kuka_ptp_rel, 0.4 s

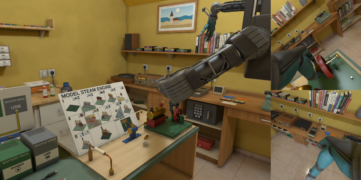R joints 2 135 11 105 -66 77 -61, 492 -417 559, 36 33 -87, 4 -94 -34, 96, tips 15 -12 123, 21 106 124, 4 106 125, -13 107 122. L joints 44 49 -69 106 87 -54 -50, 427 101 98, 2 -4 -100, 2 100 -4, 18, tips 14 -24 124, 14 -70 125, 6 -45 63, -10 -43 56. Torso joints 595. Base. Camera -122 1103 503, 64 -73 -24, -75 -66 1

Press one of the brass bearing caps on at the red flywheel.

R: PTP_REL {A1 0.03, A2 -0.01, A3 -0.03, A4 -0.03, A5 -0.02, A6 0.04, A7 -0.06}
L: PTP_REL {A1 -0.52, A2 -0.47, A3 -0.24, A4 -0.78, A5 -0.28, A6 0.53, A7 -0.55}
L: GRIP(2.7)
L: SET_thumb({thumb_x 1.0, thumb_y -7.7, thumb_z -3.5})
L: SET_index({index_x 1.6, index_y 7.5, index_z -3.6})
